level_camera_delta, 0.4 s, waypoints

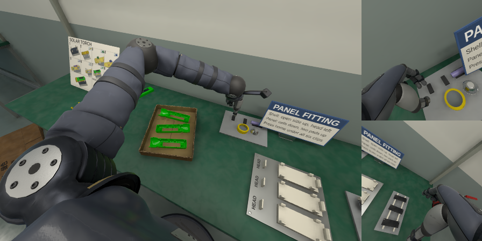R 579 250 -44, 0 100 0, 60 0 80, 96, tips 15 -12 123, 21 106 124, 4 106 125, -13 107 122, -28 104 102. L 267 460 475, 15 99 -7, -40 0 -92, 26, tips 15 -26 125, 24 -67 126, 6 -67 125, -10 -40 66, -21 -39 60. Base. Head 37 48. Camera 545, 0 74 67, 100 0 0

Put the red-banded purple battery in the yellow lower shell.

R500500500500500500500 L597532495498500495499t500500500i500500500m500501499r499500500l500500500
